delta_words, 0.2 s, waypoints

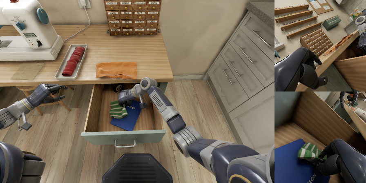R -81 670 359, -13 99 0, -99 -13 -2, 0, tips 15 39 123, 17 54 124, 7 45 62, -10 43 56, -22 42 51. L -378 516 352, 48 67 57, -43 74 -51, 22, tips 15 -21 124, 15 -73 125, 7 -44 74, -10 -40 66, -21 -39 59. Base. Head 0 55. Camera 744, 0 82 57, 100 0 0

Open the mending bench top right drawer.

R right 4 down 5 away 1t502516494i503485494r500500500l501499500 L right 0 open 1t500499500i500500500m500500499r500500500l499500499
